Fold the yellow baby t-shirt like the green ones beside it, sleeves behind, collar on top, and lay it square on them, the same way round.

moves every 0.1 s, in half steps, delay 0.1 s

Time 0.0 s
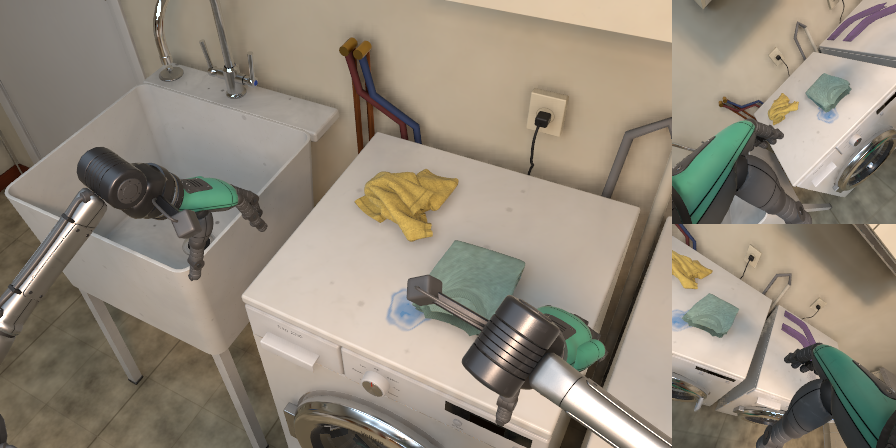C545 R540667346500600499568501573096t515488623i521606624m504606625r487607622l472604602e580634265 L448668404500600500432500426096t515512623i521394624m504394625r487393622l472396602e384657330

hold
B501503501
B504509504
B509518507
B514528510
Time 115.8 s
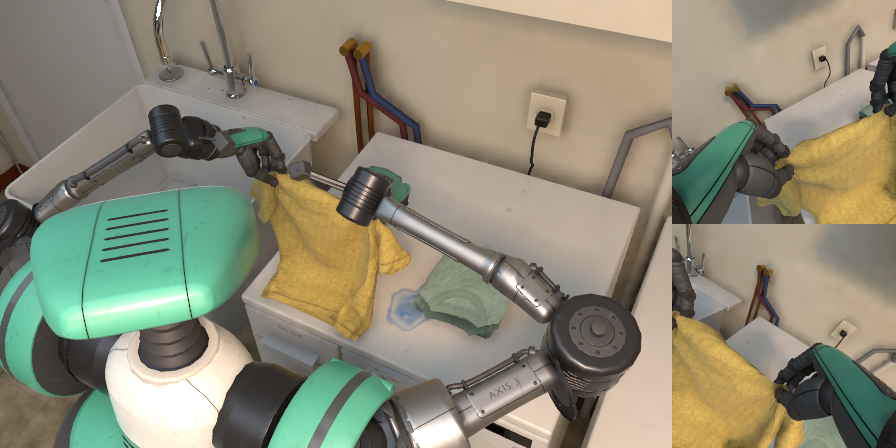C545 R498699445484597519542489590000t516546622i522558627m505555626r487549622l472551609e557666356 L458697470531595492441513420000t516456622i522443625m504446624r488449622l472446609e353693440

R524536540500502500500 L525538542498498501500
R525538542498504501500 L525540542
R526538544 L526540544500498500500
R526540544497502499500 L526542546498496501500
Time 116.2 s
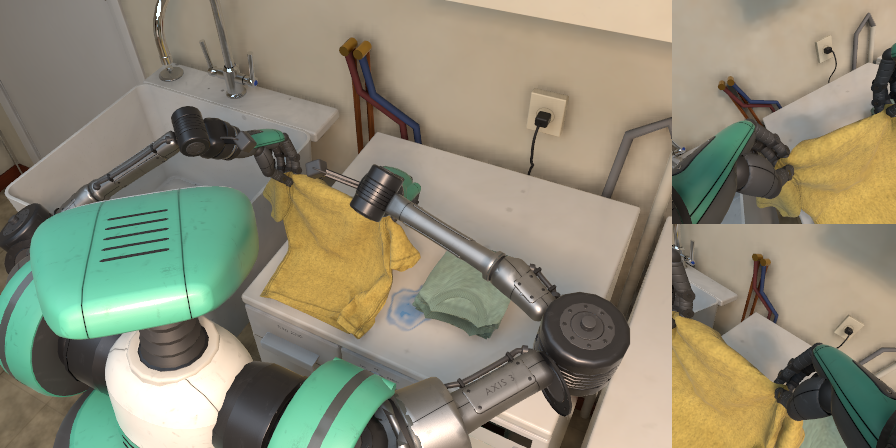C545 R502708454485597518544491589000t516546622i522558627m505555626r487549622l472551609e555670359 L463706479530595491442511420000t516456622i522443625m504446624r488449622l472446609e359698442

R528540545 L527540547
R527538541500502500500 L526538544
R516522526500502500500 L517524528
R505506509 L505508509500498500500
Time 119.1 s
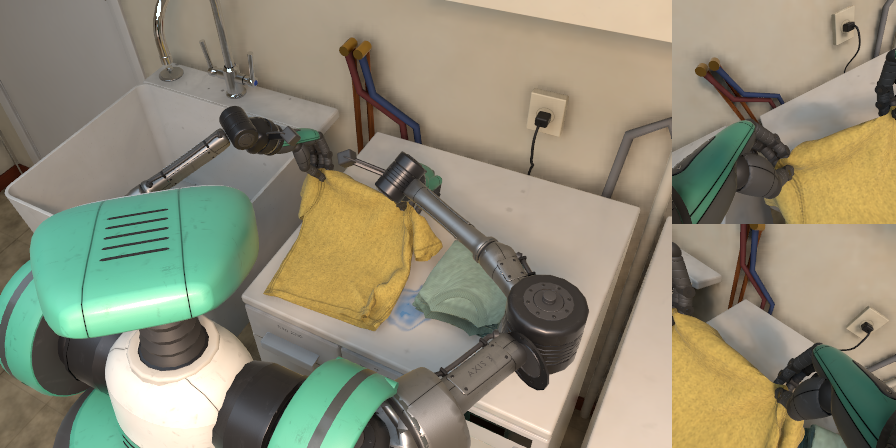C545 R513724474488599512546495588000t516546622i522558627m505555626r487549622l472551609e549675369 L475722499529595488443507418000t516456622i522443625m504446624r488449622l472446609e374703446

R519522531497504497500 L519526533
R519524531497504497500 L519524531498498501500
R516522530496502495500 L518524529499500503500
R515522528494500496500 L518526529499500503500
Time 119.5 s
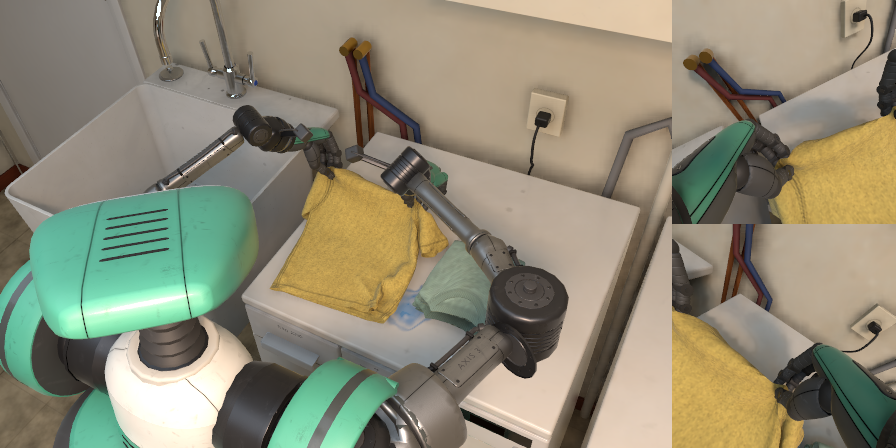C545 R518730481491599509548497588000t516546622i522558627m505555626r487549622l472551609e544677376 L479729507528595487444505418000t516456622i522443625m504446624r488449622l472446609e383704448

R515520526494500496500 L517524528498500501500
R515520526494502496500 L515524526498498501500
R513520523496502495500 L514522525498498501500
R508512514 L508512516
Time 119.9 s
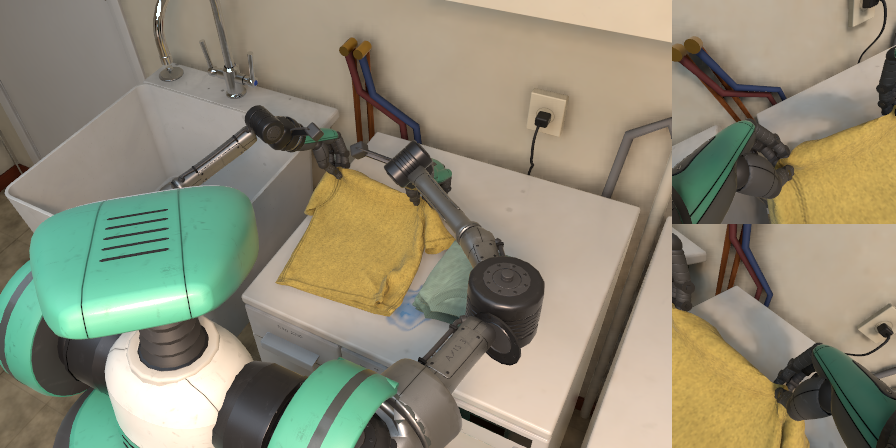C545 R521734487494600504549500587000t516546622i522558627m505555626r487549622l472551609e538678382 L483734513527595485444503417000t516456622i522443625m504446624r488449622l472446609e390704449

L504504505500500500500
hold
L499498498
hold
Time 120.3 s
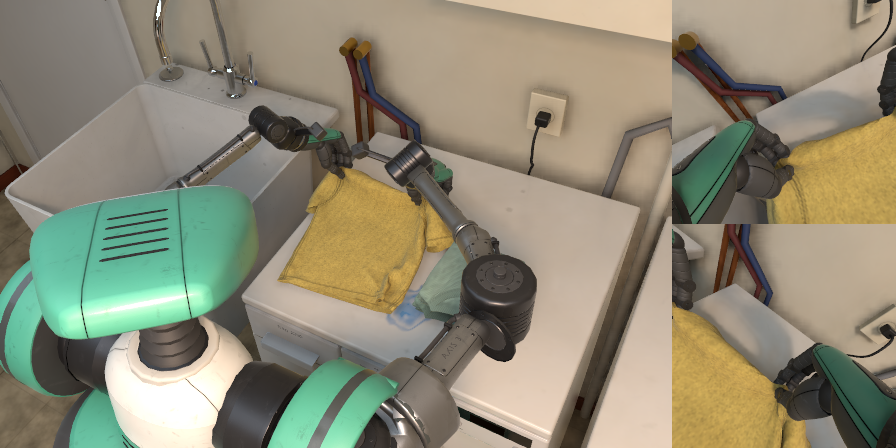C545 R521735487494600504549499587000t516546622i522558627m505555626r487549622l472551609e538678382 L483735514527595485444503417000t516456622i522443625m504446624r488449622l472446609e391704449

hold
hold
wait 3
R499500498507500497500 L497500499507496497500
R499500498516500492500 L497500497517494493500
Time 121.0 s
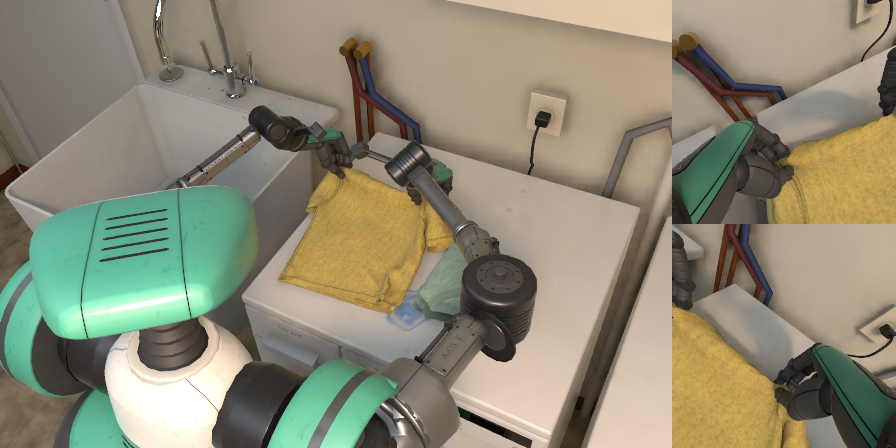C545 R521735488494600505549498587000t516546622i522558627m505555626r487549622l472551609e538678382 L483735514527595486444503417000t516456622i522443625m504446624r488449622l472446609e391704449

R498502494520500490500 L496500495520494490500
R496502495522500489500 L498500494520492490500
R499504496522500489500 L497502497520492490500
R499504496520500490500 L499502496520494490500
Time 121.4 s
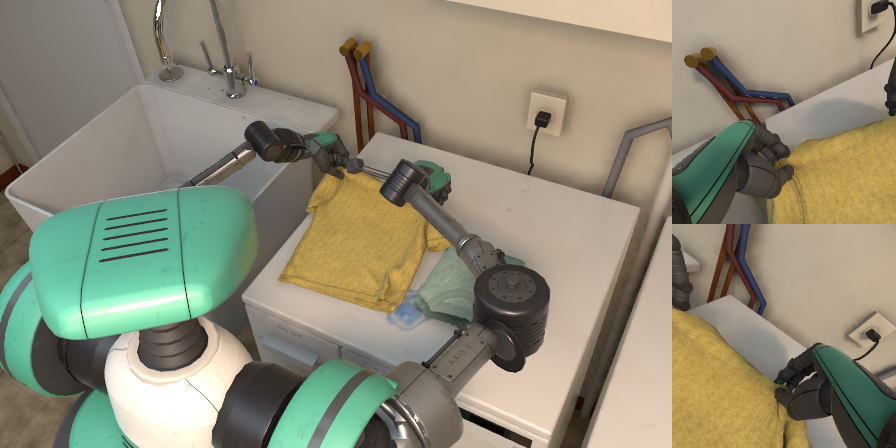C545 R521735487503598522548479585000t516546622i522558627m505555626r487549622l472551609e542680378 L483735514534594503450521416000t516456622i522443625m504446624r488449622l472446609e384709445

R499504496520500490500 L499502496520494490500
R498506494520500490500 L499502496520492490500
R498506494515498494500 L498504494515494494500
R498506494509498496500 L498506494510498498500
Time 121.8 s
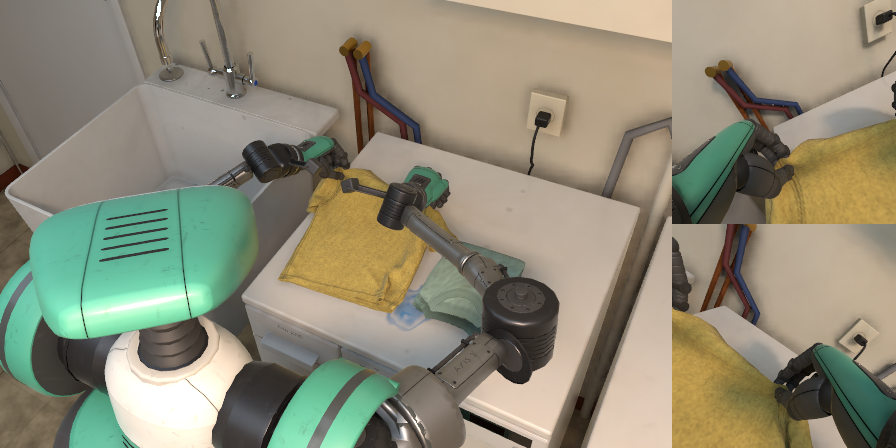C545 R521736487508593535546465582000t516546622i522558627m505555626r487549622l472551609e544683375 L483736513539590517456535418000t516456622i522443625m504446624r488449622l472446609e380713442

R498510494508500499500 L495510493508498499500
R495512491506500500500 L495512491506498500500
R494512490506500500500 L495512491506498500500e489504494
R494510490506498500500e504502494 L496508491506498500500
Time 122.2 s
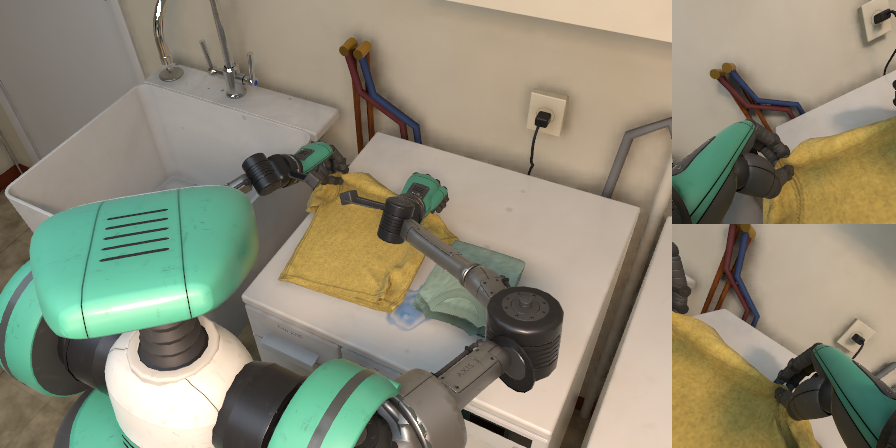C545 R520738486509591540545461580000t516546622i522558627m505555626r487549622l472551609e545685373 L482738512540589523457540419000t516456622i522443625m504446624r488449622l472446609e378715440

R496510491 L496508489
R497508493 L495508491501500502500
R495508491498500501500 L495506491500502504500
R492506490496498500500 L494506490
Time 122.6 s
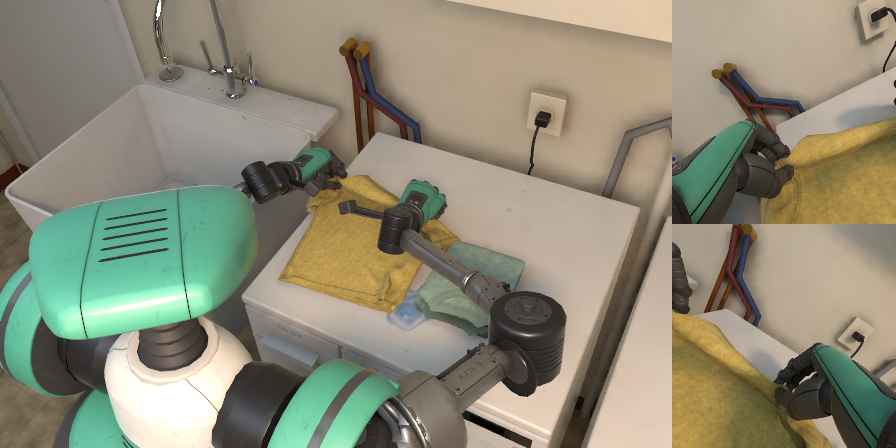C545 R519740484508591541545460580000t516546622i522558627m505555626r487549622l472551609e546686372 L481740510538589524456540420000t516456622i522443625m504446624r488449622l472446609e376715439

R494506490 L494506490500500504500
R494506490498498501500 L494506490
R491506488 L495504487499500503500
R491504488498500501500 L495504487499502503500
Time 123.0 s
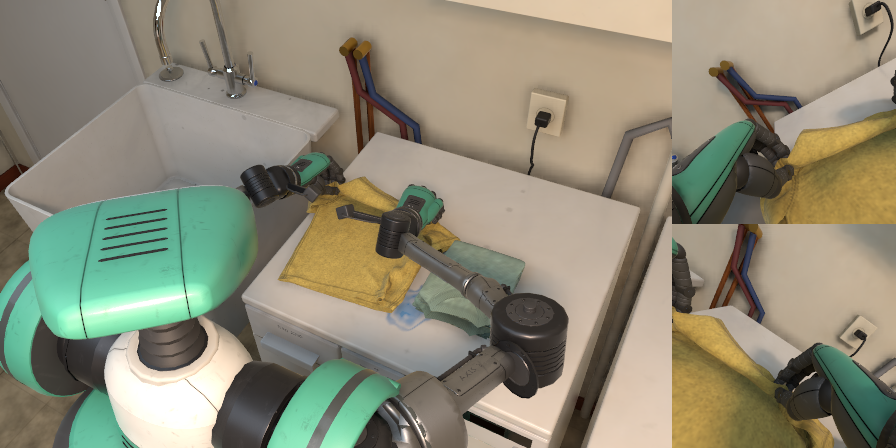C545 R517742482508591540544461581000t516546622i522558627m505555626r487549622l472551609e547686371 L479741507536590523455539419000t516456622i522443625m504446624r488449622l472446609e375716439

R497502493498500501500
hold
R500500500
hold
hold
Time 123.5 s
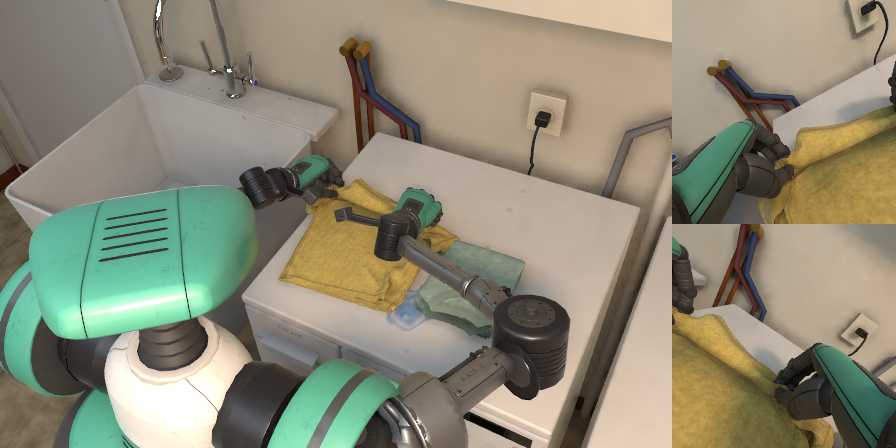C545 R517742481507592539544462581000t516546622i522558627m505555626r487549622l472551609e547686371 L479741507536591523454538420000t517456622i522443625m504446624r488449622l472446609e374716438

R503500503498500501500 L501498504497500503500
R505498509494500502500 L505498509495500504500
R507498512494500502500 L509500512493502505500
R507500512494500502500 L507502512494502507500
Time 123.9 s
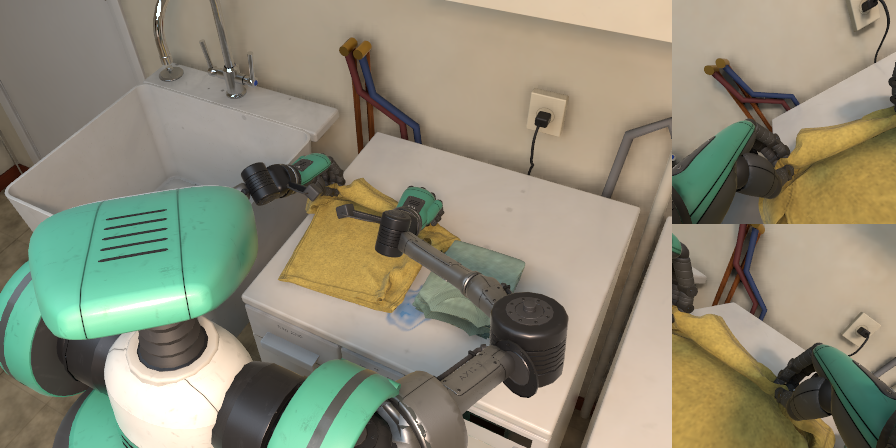C545 R518742482507593536544465583000t516546622i522558627m505555626r487549622l472551609e546685372 L480742508533592520453534419000t517456622i522443625m504446624r488449622l472446609e377714440

R507500512494500502500 L507500512496502506500
R507498512494500500500 L507500512495500504500
R507498512494500500500 L507498512493500505500
R507500512494500502500 L509498512494502507500
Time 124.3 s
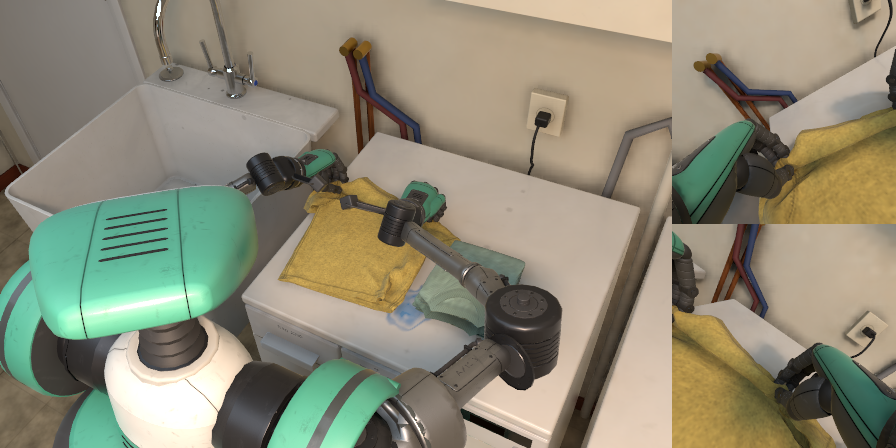C545 R519742484506594532544468584000t516546622i522558627m505555626r487549622l472551609e545684374 L481742510530594516451530418000t517456622i522443625m504446624r488449622l472446609e379713442

R507500512494500502500 L509500512496502506500
R507500512494500502500 L507502512495502504500
R506498510494500502500 L506500510493500505500
R506498510494500502500 L506498510493500505500
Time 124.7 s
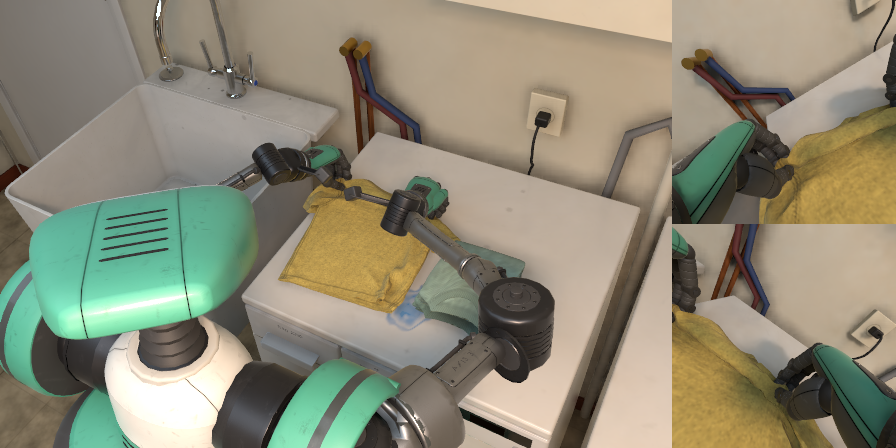C545 R521743487504596527545474585000t516546622i522558627m505555626r487549622l472551609e543683376 L483742513526596511449523417000t517456622i522443625m504446624r488449622l472446609e385711444

hold
hold
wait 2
R500500500
hold
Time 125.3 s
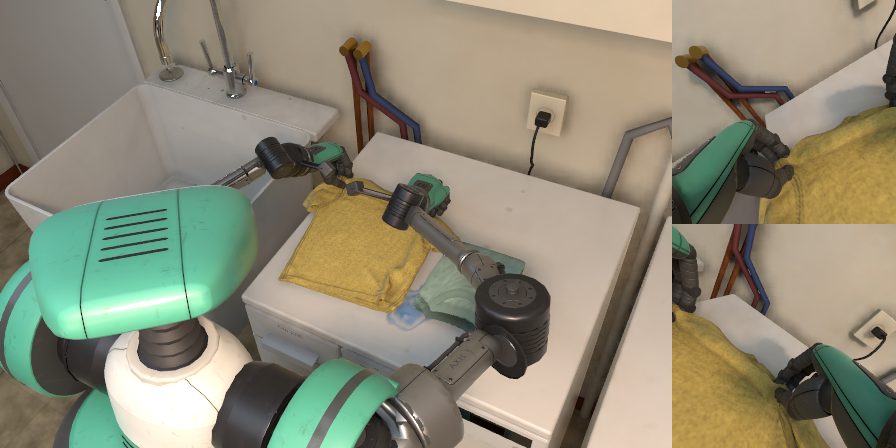C545 R521742488504596526545475586000t516546622i522558627m505555626r487549622l472551609e542683377 L483742514525596509449521417000t517456622i522443625m504446624r488449622l472446609e386710445

R501502502494500500500 L501500502497502503500
R501504504482500503500 L501500504491504505500
R502504506474500506500 L502500506487504510500
R503502507471500507500 L504500505485504510500
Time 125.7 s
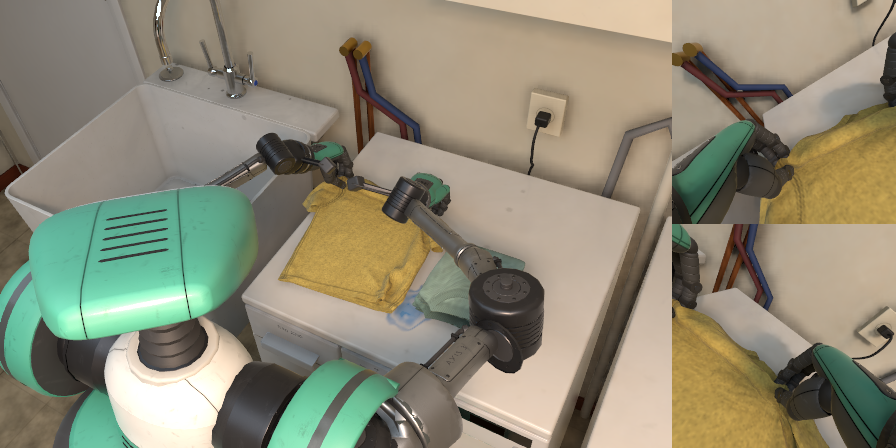C545 R521744488501599515545486588000t516546622i522558627m505555626r487549622l472551609e539681380 L483742514521598503447515417000t517456622i522443625m504446624r488449622l472446609e389708446

R502502506476500505500t503523488i497480491m500491495 L503498503488504507500t502477489i498517494m501505498r500499500
R501502504488500503500t501511495i498487495m500496497r500504500l500503500 L503498503493502505500t501488496i498510497m501502500r500497500l500498500
R503500501t500494501i500497498m500503499r500510500l500506500 L504498505497500503500t499504501i499501499m500496501r500492500l500494500
R503500503497500499500t500488503i502501499m500505500r500510500l500508500 L504500505496500501500t499510502i499498500m500494501r500492500l501493500
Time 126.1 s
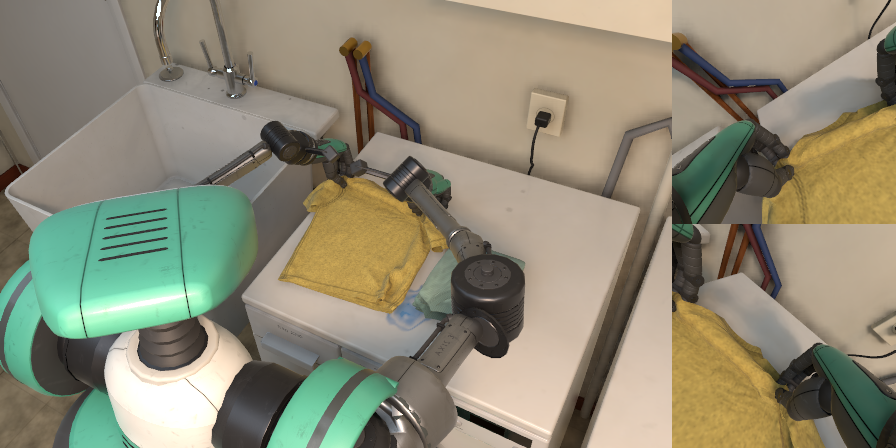C545 R522744489499600504545497589000t516545622i521559626m504555625r487553621l472554609e535680384 L484742515517598497445507417000t516457623i521442626m504445625r488446621l472444609e393706448

R504500505t499487503m500505501r500508500l500507500 L503500507496500501500t499512502i500497500m500493501r500493500l500493500
R502500506t499486502i500505500m500506501r500506500l500507500 L505498507t499511501i500495500m500494500r500495500l500494500
R502500506499500498500t499489501i500504500r500505500l500507500 L505498507498500501500i500495500m500496500r500496500l500495500
R502500506497500499500t499489500i500505500m500505500r500505500l500507500 L504498505498502501500i500496500m500497500r500496500l500495500
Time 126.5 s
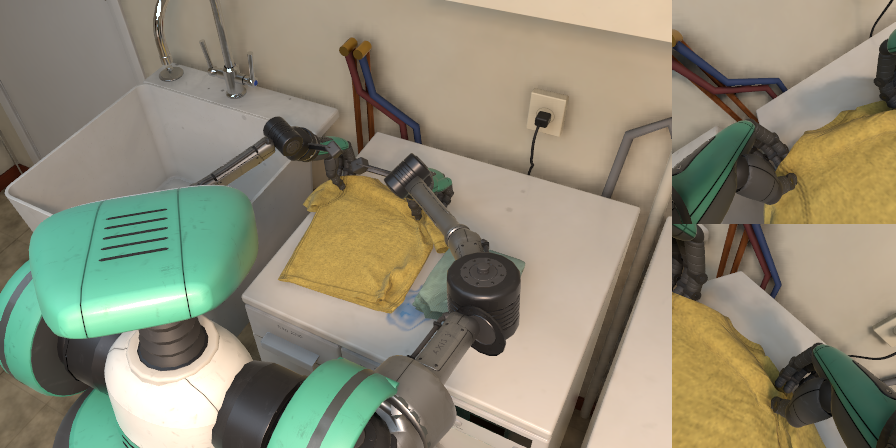C545 R522744490499600503545498589015t515531625i521561625m504561626r487562621l472562609e534680385 L485742516517598495445505417015t515468624i521439625m504438625r488439621l472437609e395705448

R502500506 L502498506497502503500t500503500i500496500m500496500r500496500l500495500
R502500506498500501500t500492499i500505500m500505500r500504500l500505500 L504500505t500503500i500497500r500496500l500496500
R503500503497500499500t500494499i500504500m500504500r500504500l500504500 L504500505498500501500t500505500i500495500m500495500r500495500l500495500
R503500503t500494499i500505500m500505500r500505500l500505500 L501500504498500501500r500496500
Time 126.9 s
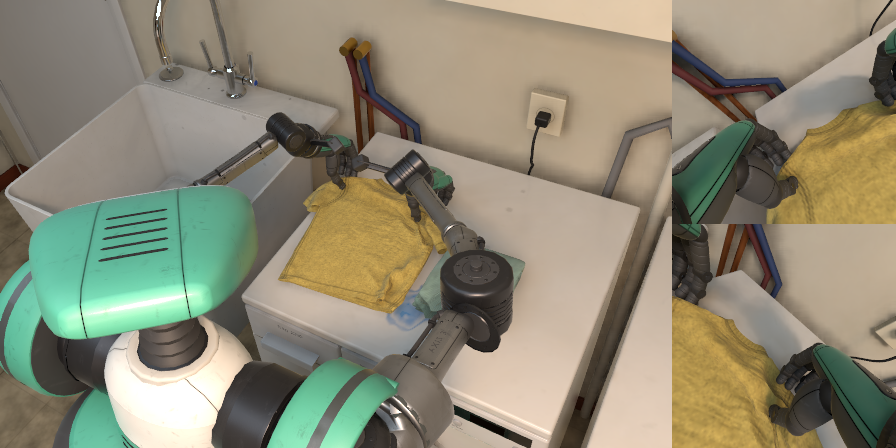C545 R523744491500600501545500589030t514522624i521566625m504567626r487567621l472569609e532680386 L485742517515599493444503417023t515472624i521434625m504434625r487434621l472431609e398704449

R501494502t500495500i500504500r500504500l500504500 L499494503498500501500t500504500i500496500m500496500r500496500l500497500
R500486500t500497500 L500486500i500498500m500498500r500498500
R500472500500500500500t501500501m500502500r500502500l500502500 L499476498t500503500i500498500m500498500r500498500l500498500
R502460499t501504501i500501500 L499464498
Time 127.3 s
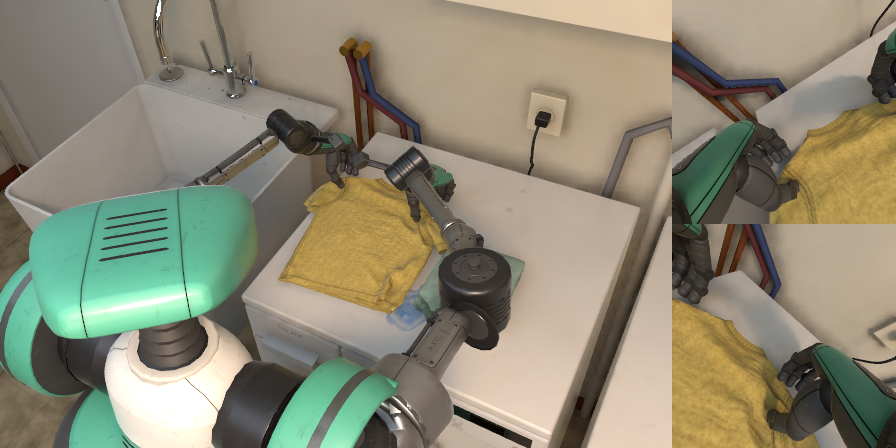C545 R523743491500600500545500589039t514517624i521571625m504571626r487571621l472573609e532680387 L485741518515599492444501417032t515476624i521430625m504430625r487429621l472428609e399703449

R499456498i500501500 L497458499t500502500i500498500m500498500r500498500l500498500
R499458496t500503500 L497458497
R503460497500498500500 L498460494501506502500
R505466496500494500500 L497464493503514503500
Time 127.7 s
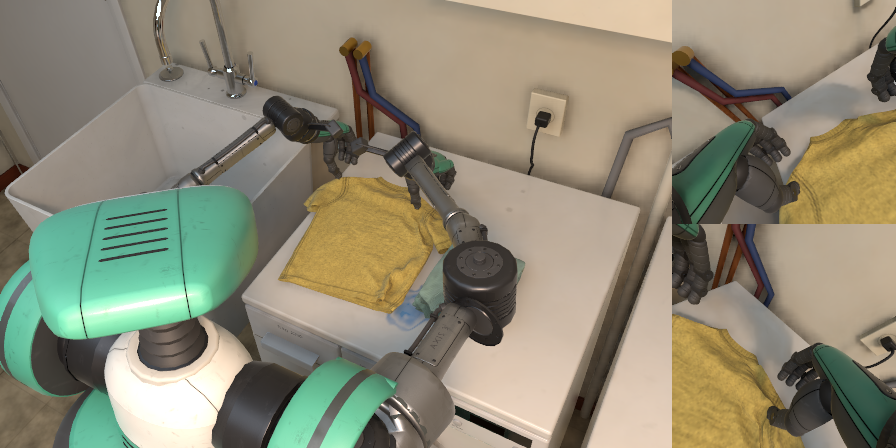C545 R523733491500600500545500589036t515521624i521572625m504572626r487572621l472574609e533675386 L485731517515599492443502418036t515478624i521428625m504428625r487427622l472426609e398700450

R503470492500490500500 L495468487504522505500
R502472489500488500500 L495470481503524503500
R505472485500488500500 L492470473505524502500e479490506
R505474481498488501500 L487472466506524504500
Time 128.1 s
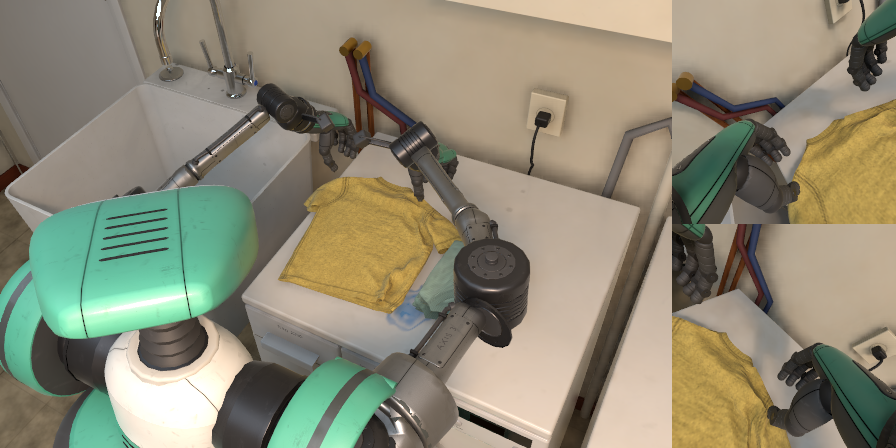C545 R524727489500600500537500593036t515521624i521572625m504572626r487572621l472574609e537672383 L484725513511599493430502429036t515478624i521428625m504428625r487427622l472426609e395698451

R506474478498490501500 L486470458504524505500
R506474476500490500500 L484470453503524503500
R509476473500488500500 L481472447503524503500
R509478469500488500500 L481474441504524505500
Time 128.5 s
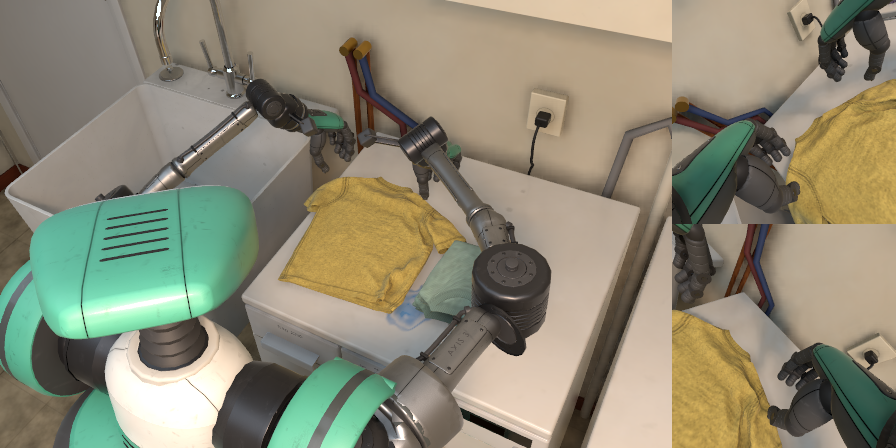C545 R526721484500600500530500595036t515521624i521572625m504572626r487572621l472574609e542670378 L480719504507600495418503443036t515478624i521428625m504428625r487427622l472426609e389698451

R510478466500490500500 L479474435504524505500
R510478464500490500500 L478474431504524505500
R511480461500488500500 L475476426503524503500
R512484459498488501500 L473476420503524503500
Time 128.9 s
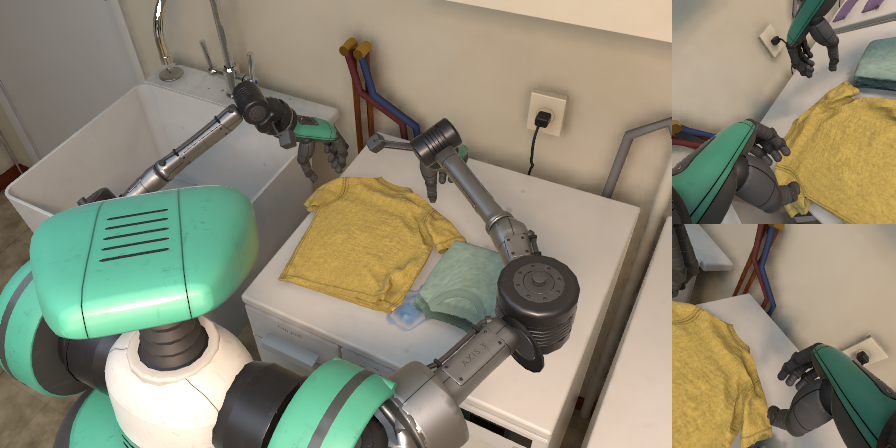C545 R528717476501600500522499598036t515521624i521572625m504572626r487572621l472574609e549669370 L476713489503600498409502458036t515478624i521428625m504428625r487427622l472426609e381698450

R514484458498488501500 L472476417502524506500
R513484456500490500500 L473478414502524506500e464490495
R510490464500492500500 L478484431501518504500
L489492466501510502500
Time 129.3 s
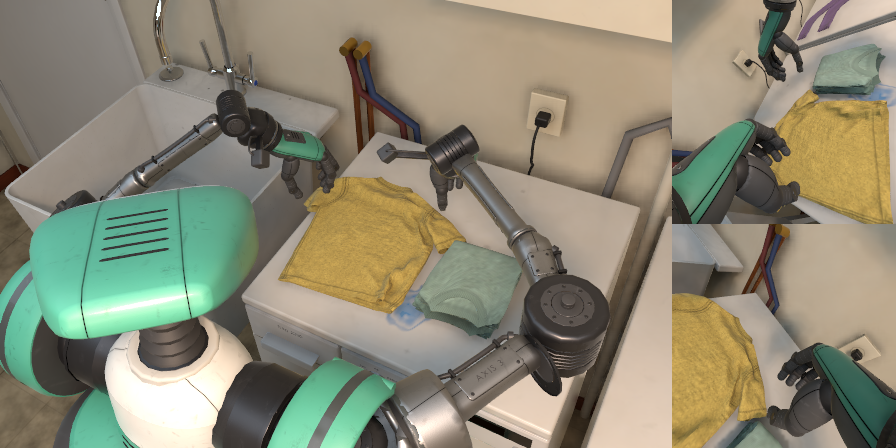C545 R531714468501600500514499599036t515521624i521572625m504572626r487572621l472574609e554668362 L470709472500600501404500473036t515478624i521428625m504428625r487427622l472426609e373696449

R501498497 L497498493
hold
hold
hold
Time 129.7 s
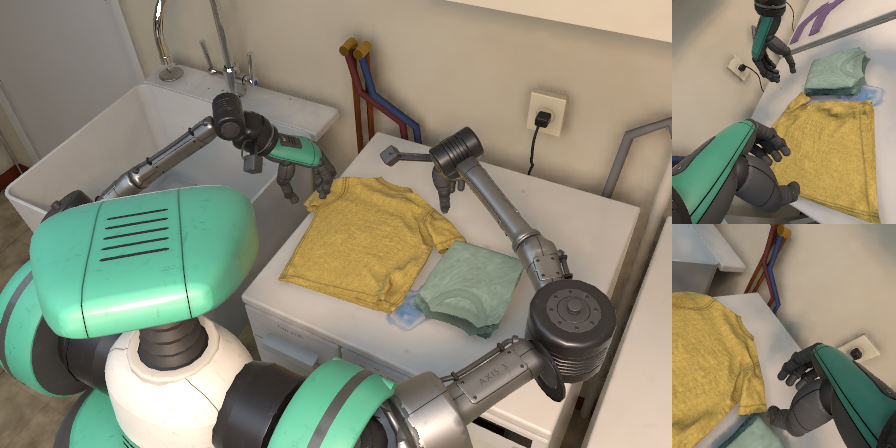C545 R531714468501600500514500599036t515521624i521572625m504572626r487572621l472574609e554668362 L470709471500600500403500475036t515478624i521428625m504428625r487427622l472426609e373696449

R484504470500492500500 L510498503
R469510443500484500500 L521498505500502500500
R465512432500482500500 L528498506500504500500
R466512434499482503500 L533498507500506500500
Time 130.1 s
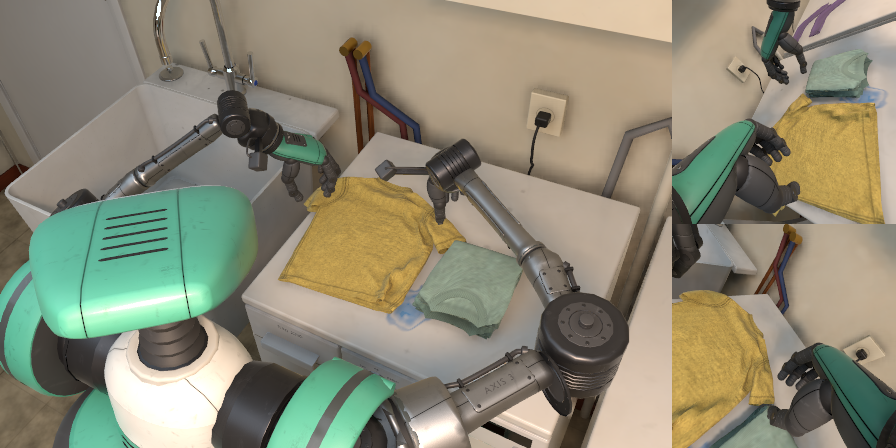C545 R526715458501600500505499600036t515521624i521572625m504572626r487572621l472574609e558669354 L474709472500600500403500476036t515478624i521428625m504428625r487427622l472426609e377697450

R466516440499480503500 L535498508
R468518446498480501500 L539500506499504498500
R469516454498482501500 L547502505499506498500
R470516460500482500500t500501500 L555504504500506500500
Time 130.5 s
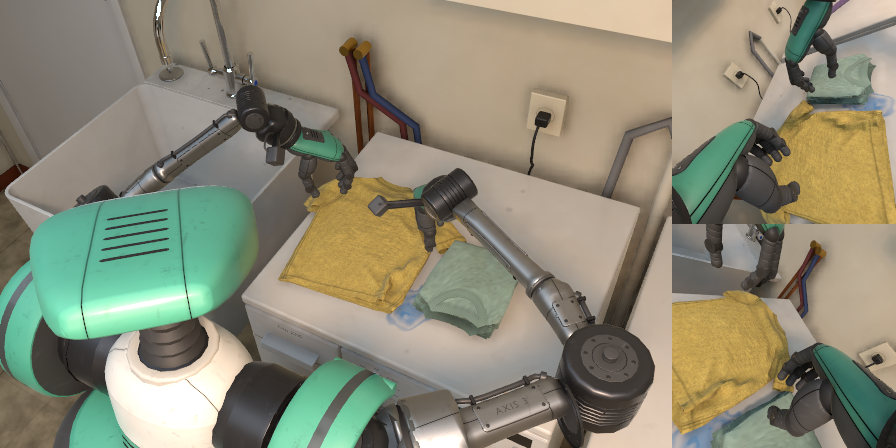C545 R520719446500600500491500600036t515521624i521572625m504572626r487572621l472574609e561671346 L482709474500600499402500480036t515478624i521428625m504428625r487427622l472426609e386697451

R470520467500484500500e505502479 L563510503502506499500
R471526470498488501500m500499500 L571514500502506499500
R471528475498490501500i500499500 L577516500500506500500
R471534475498492501500i500499500r500499500l500499500 L579520499500506500500
